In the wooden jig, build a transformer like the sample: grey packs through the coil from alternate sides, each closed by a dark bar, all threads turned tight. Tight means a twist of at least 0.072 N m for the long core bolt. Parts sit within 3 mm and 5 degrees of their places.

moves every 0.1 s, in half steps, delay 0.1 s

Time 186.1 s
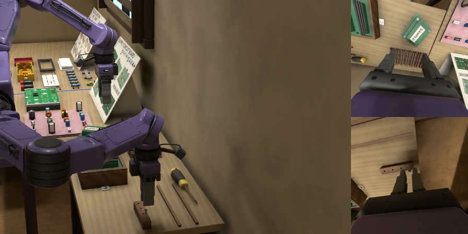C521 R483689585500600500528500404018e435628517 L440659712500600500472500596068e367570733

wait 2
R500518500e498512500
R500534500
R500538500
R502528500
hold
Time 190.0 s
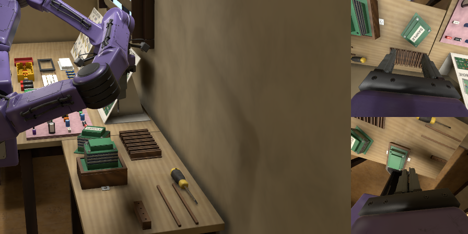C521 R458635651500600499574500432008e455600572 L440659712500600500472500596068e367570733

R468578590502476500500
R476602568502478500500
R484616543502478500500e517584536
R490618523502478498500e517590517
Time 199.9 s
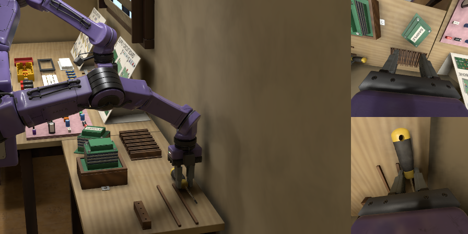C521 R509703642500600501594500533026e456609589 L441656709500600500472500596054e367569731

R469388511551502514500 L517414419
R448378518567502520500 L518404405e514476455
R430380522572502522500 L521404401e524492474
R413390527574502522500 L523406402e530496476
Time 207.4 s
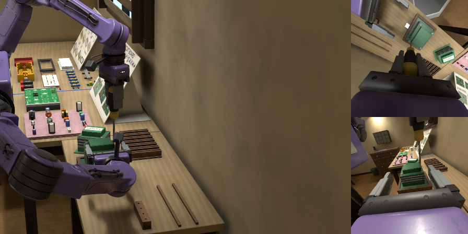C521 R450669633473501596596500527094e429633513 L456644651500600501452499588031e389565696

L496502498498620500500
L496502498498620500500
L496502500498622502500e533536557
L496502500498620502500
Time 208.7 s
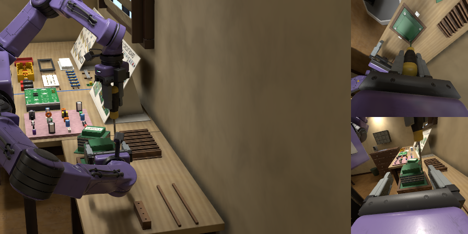C521 R450669633472501596596500528094e429633513 L455644651501600500570499572030e397575711

R498498500502500500500 L498488496500410502500e477468466
L500496496500378500500e468460453
L502498498500366500500
L506500501500364500500
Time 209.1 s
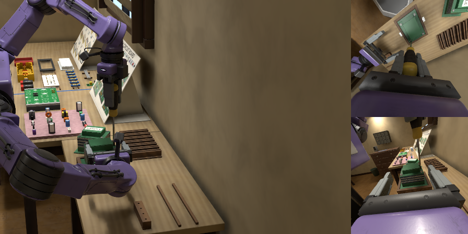C521 R450669633472500596596500528094e429633513 L454642650500600500523500597030e393569704

L506498503500364500500e467468441
L506500504500366498500
L504502504500372498500
L502508502500410500500
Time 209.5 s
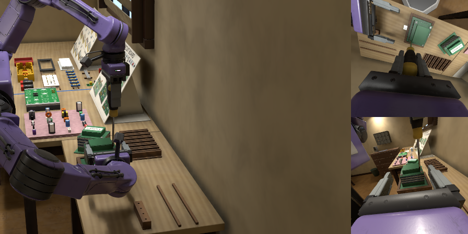C521 R450669633472500596596500528094e429633513 L455642651500600500444500583030e387564693

L502512502500454500500
L502512502
L500508502500502500500
L500504500500520498500
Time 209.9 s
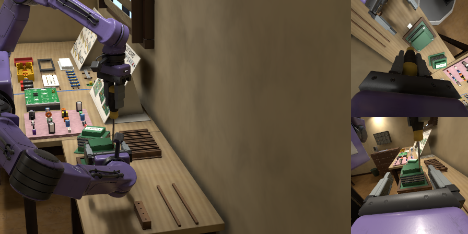C521 R450669633472500596596500528094e429633513 L455644651499600500422500563030e386563690

L500500498500544498500e512506525
L498498498500576498500
L498498498500600500500
L498500498500614500500e527524557
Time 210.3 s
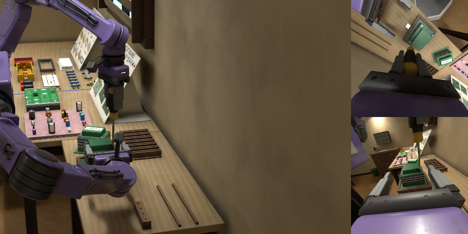C521 R450669633473500596596500527094e429633513 L455644651500600500445500584030e389565696

L496500500498618500500
L496500500498620500500
L496500502498620500500e528534553
L496500502500620498500
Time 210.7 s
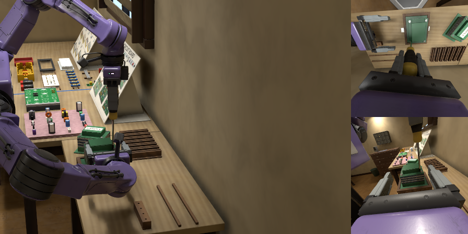C521 R450669633473500596596500527094e429633513 L454644650499600500514500599030e394570705

L496500502500612498500e528538547
L498500502500578498500
L502500502500540500500
hold
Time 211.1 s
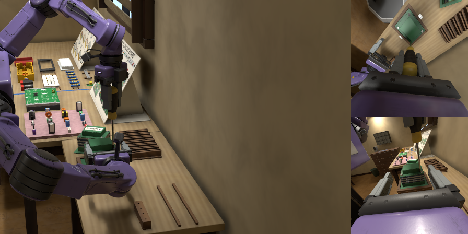C521 R450669633473500596596500527094e429633513 L453644650499600500568500574030e398575711

hold
hold
L500492500
L502484500500492498500
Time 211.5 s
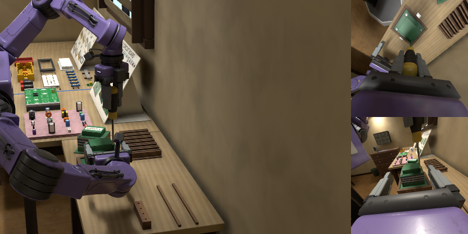C521 R450669633473500596596500527094e429633513 L454644650499600500570501572030e398575711

L504484498500454498500
L506490499502410498500
L506496497500380500500e470462451
L506498499500368500500
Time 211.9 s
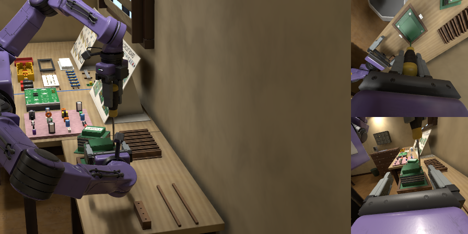C521 R450669633472500596596500528094e429633513 L455642650500600500542500591030e394570706

L506498501500366500500e468468447
L506500504500364500500
L506500504500364500500
L506504504500372500500e471478441
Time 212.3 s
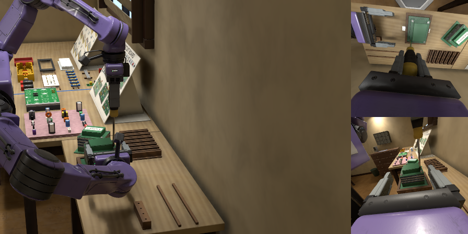C521 R450669633472500596596500528094e429633513 L456642650499600500462500593030e389565695

L504508502500412498500
L502512502500456498500
L500510502500486500500
L500508502500500500500
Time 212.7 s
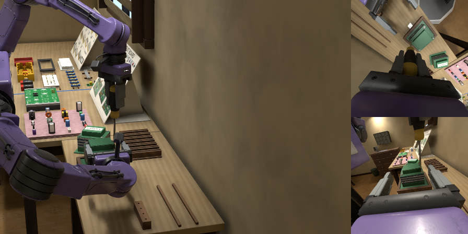C521 R450669633472500596596500528094e429633513 L456643651500600500423500563030e386563690

L500508500502520500500
L498508498502544500500
L498508498502578500500e521514538
L496508500500602500500e528520553
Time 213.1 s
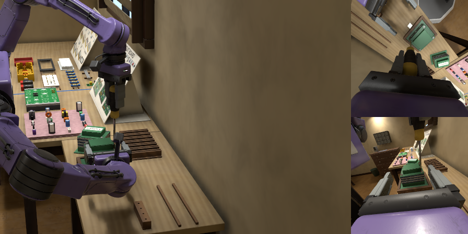C521 R450669633473500596596500527094e429633513 L456643650500600500433500574030e387564692

L496508500500616502500e533526561
L496508502500622502500
L496508502500624502500
L496508502500624502500
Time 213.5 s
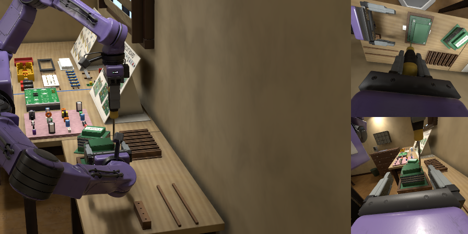C521 R450669633473500596596500527094e429633513 L455643650500600500494500600030e393568702

L496508502500624500500e534542553
L496508504500618500500
L498508504498582500500
L502508504498544502500
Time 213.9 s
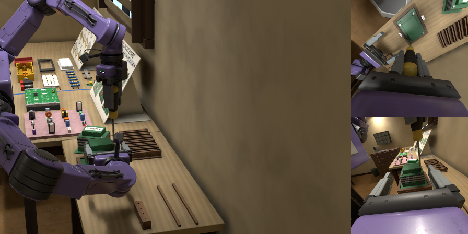C521 R450669633473500596596500527094e429633513 L454643650500600501561499579030e397574710

hold
L502508500
hold
L500506500
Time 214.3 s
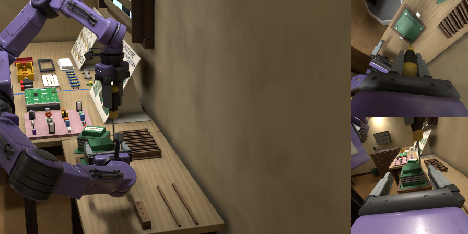C521 R450669633473500596596500527094e429633513 L454643650500600500569500572030e398575710

L500498500
L500492500500494500500
L502490500500456500500
L500492500500410500500e476470470
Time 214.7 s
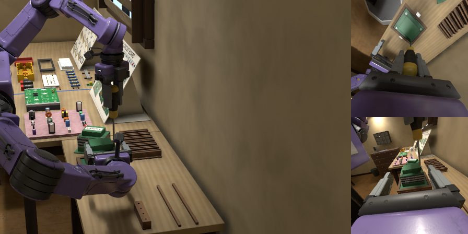C521 R450669633472500596596500528094e429633513 L454643650499600500564500577030e397574710

L502494498500380500500e470462457
L502498498500368500500
L506498501500366500500e467464443
R500502500 L506500503502364500500
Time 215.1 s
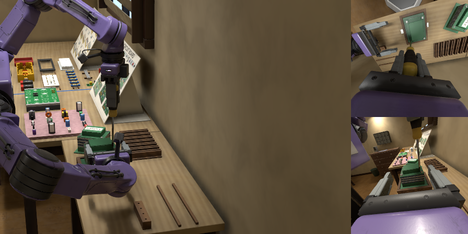C521 R450669633472500596596500528094e429633513 L455642650499600500492500600030e391567701

L506500504502364500500
L504502504500372498500e469478443
L504508504500410498500
L502514502
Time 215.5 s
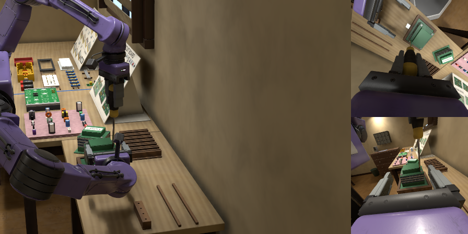C521 R450669633472500596596500528094e429633513 L456643651500600500426500568030e386563691

L500512502
L500506500500502500500
L500502500500520498500
L500500500500544498500
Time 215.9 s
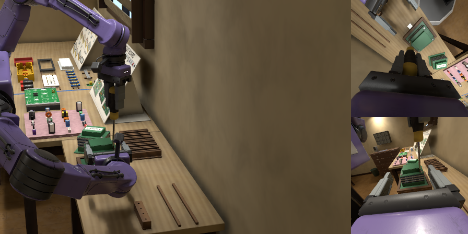C521 R450669633473500596596500527094e429633513 L456644651500600499425500566030e387563691

L498500500500574498500
L498500500500600500500
L496500500502614500500e529524555
L496500500500620500500
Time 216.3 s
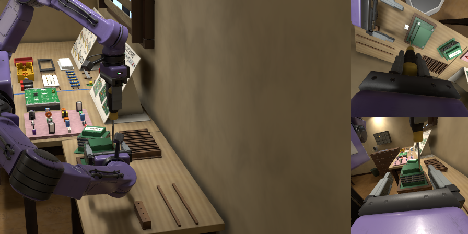C521 R450669633473500596596500527094e429633513 L455644650500600500469500595030e390566698

L496500500500620500500
L496500500500620500500
L496500502500620500500e530536551
L496498502500612500500
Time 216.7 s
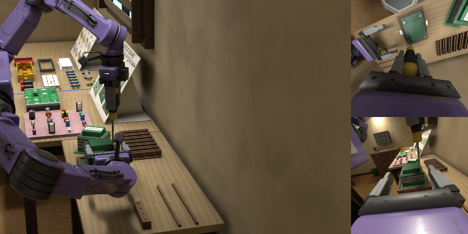C521 R450669633473500596596500527094e429633513 L454644650500600500541500591030e395571707

L498498502500578500500
L500500502500540500500
hold
hold
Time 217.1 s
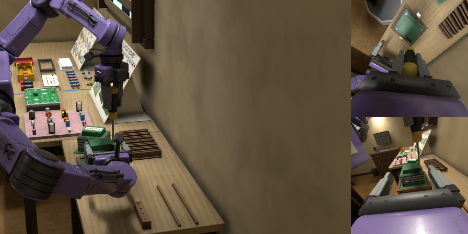C521 R450669633473500596596500527094e429633513 L454644650499600500570501572030e398575711

hold
L498502502500524498500
L498502504500552498500e512522523
L496504506500590500500
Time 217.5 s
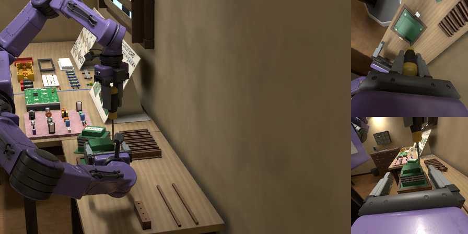C521 R450669633473500596596500527094e429633513 L454644650500600500578500562030e398576712

L497504506500618500500
L497504508500638500500e531558541
L495504508500646500500e533564541
L495504508500648500500e533568537
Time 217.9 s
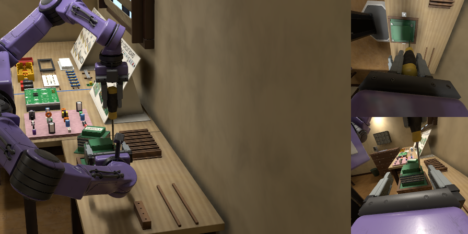C521 R450669633473500596596500527094e429633513 L454644652500600500600500494033e403585719

L499502508500648500500e531566531
L503502508500646500500e530566523
L505500508500644500500e529564517
L507500509502642498500e525564512
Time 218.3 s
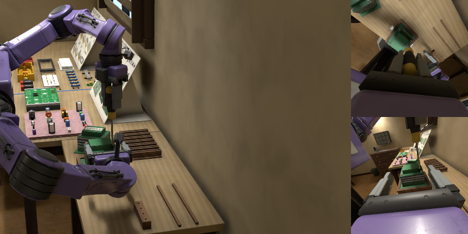C521 R450669633473500596596500527094e429633513 L454645652499600499557499418033e408596723

L507500507502642498500e526562504
L507500507502642498500e524562500
L508502505502642498500e525560492
L508502503502642498500e523562490
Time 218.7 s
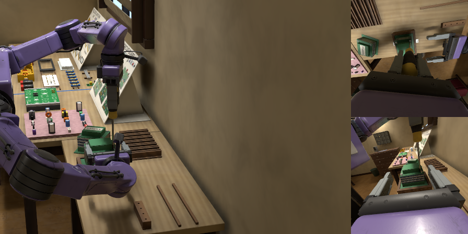C521 R450669633473500596596500527094e429633513 L455644653499600498475498403033e413608724

L510502501502634496500e521556486
L508502503502594496500e515538487
L506502503504548494500
L506502504504516494500
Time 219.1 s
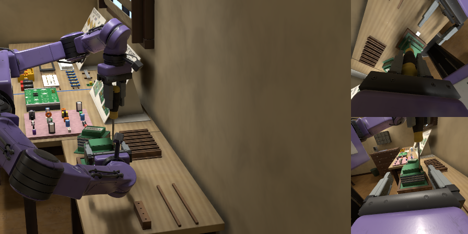C521 R450669633473500596596500527094e429633513 L455644653498600498423497436033e416616722

hold
hold
L506492504
L504486504504490494500
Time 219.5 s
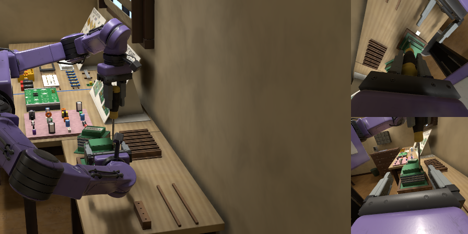C521 R450669633473500596596500527094e429633513 L455644653497600498422497438033e416616722

L503484506504448494500
L499490508504402496500e483448509
L496494506502368500500e477434508
L492496501500356500500e475436506
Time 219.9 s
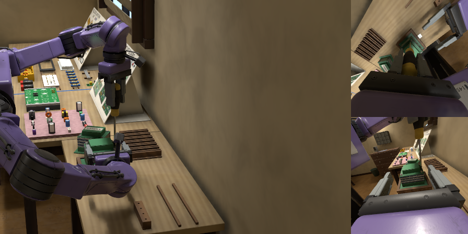C521 R450669633472500596596500528094e429633513 L456642654500600500458500409033e413608723

L492498497500354500500e474432502
L492498497500354500500e472434498
L492498495500354500500e471432491
L492498495500354500500e471436487
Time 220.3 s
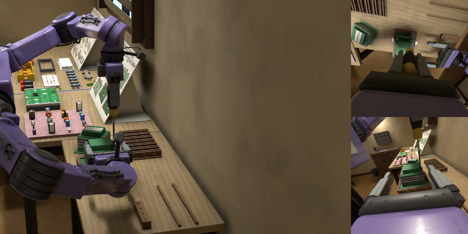C521 R450669633472500596596500528094e429633513 L455642653500600500535500406033e410599723

L495498494500354500500e469434481
L497498494500354500500
L499498492500352500500e469436469
L501498492500352500500e469440465
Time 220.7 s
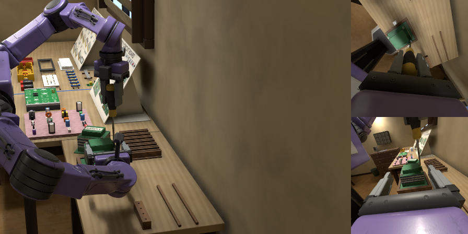C521 R450669633472500596596500528094e429633513 L454642652500600500598500479033e403584719

L503500492500354500500e469444459
L504500494500354500500e466444455
L504498494500354500500
L506498495500354500500e464450447
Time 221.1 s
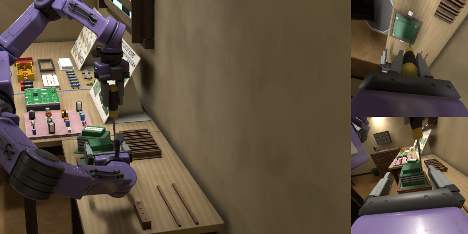C521 R450669633472500596596500528094e429633513 L454643651500600500577500563033e397575711

L506498497500354500500
L508498499500354500500
L508498503500354500500e465464439
L508498503500354500500e467470439
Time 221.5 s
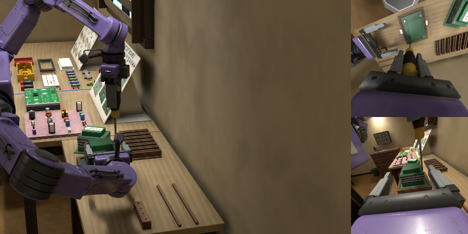C521 R450669633472500596596500528094e429633513 L456642650499600500499500600033e391567700

L506500504500354500500e469474437
L506504504500362500500
L504510504500404498500
L502514502500452498500
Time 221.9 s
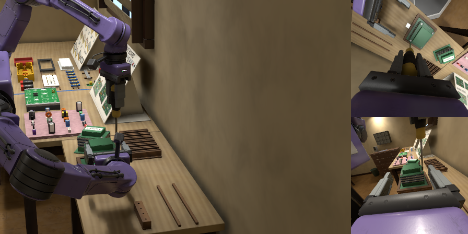C521 R450669633472500596596500528094e430633513 L457643651500600500427500568033e386563690

hold
L500506500500500500500
L498502500500520502500
L498500498500544500500
